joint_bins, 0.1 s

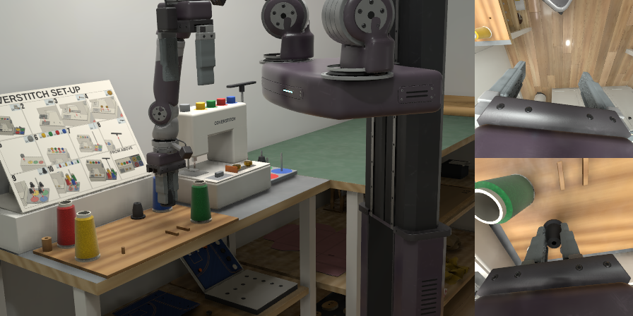R joints 25 37 75 59 2 9 26, 344 -318 74, 1 0 -100, 80 60 1, 26. L joints -1 14 -3 126 0 44 25, 374 182 432, 0 0 -100, -40 92 0, 94. Torso joints 941. Base. Camera 582 1254 537, -26 -94 -23, -96 27 -3

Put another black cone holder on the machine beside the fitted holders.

141 115 132 140 129 124 114 1 128 128 128 128 128 128 128 255 128 128 128 128
